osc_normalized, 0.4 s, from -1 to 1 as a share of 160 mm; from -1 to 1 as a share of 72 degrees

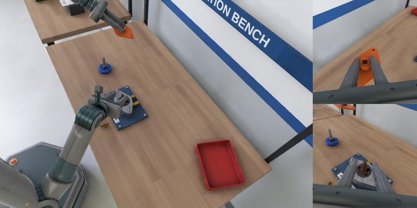R 592 -132 121, 65 52 -56, 63 -78 0, 44. L 786 234 176, 63 -52 -58, -63 -78 0, 31. Camera 384 -684 910, 35 46 -82, 86 -51 8

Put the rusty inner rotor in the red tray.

[0.083, 0.065, -0.121, 0.000, 0.000, 0.000, 0.31, 0.000, 0.000, 0.000, 0.000, 0.000, 0.000, 0.98]
